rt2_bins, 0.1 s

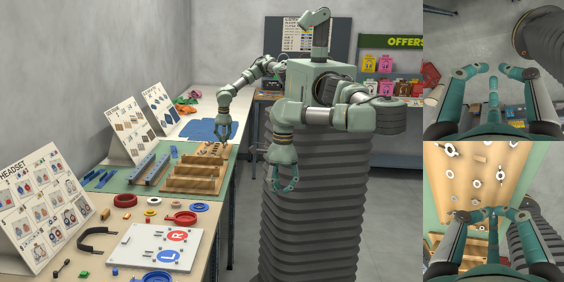R 269 -547 58, 0 0 -100, -80 60 0, 2, tips 0 -9 146, 9 5 146, -8 4 146. L 314 409 188, 0 0 -100, 0 -100 0, 21, tips 0 19 146, 16 -9 147, -16 -9 147. Base. Camera 769 1544 702, -20 -94 -29, -98 20 1

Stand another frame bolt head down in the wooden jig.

0 141 143 132 128 128 130 255 128 128 128 128 128 128 128 128 128 128 128 128 128 128 128 217 128 128 128 128 128 128 128 128 128 128 128 128
